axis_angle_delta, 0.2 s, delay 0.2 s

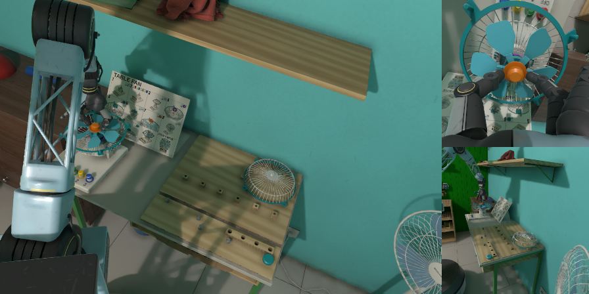R 734 -22 209, 1 3 -100, 40 92 3, 44, tips 0 -34 176, 30 125 157, 0 32 178, -30 125 157. Camera -314 -244 1151, 67 -22 -71, -18 -97 14

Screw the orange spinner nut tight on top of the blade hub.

position: 0.0 0.0 0.0; rotation: 0.01 0.00 1.00 48.1; gripper: 4.4; thumb: 0.0 0.0 0.0; index: 0.0 -0.1 0.1; middle: 0.0 0.0 0.0; ring: 0.0 0.0 0.0
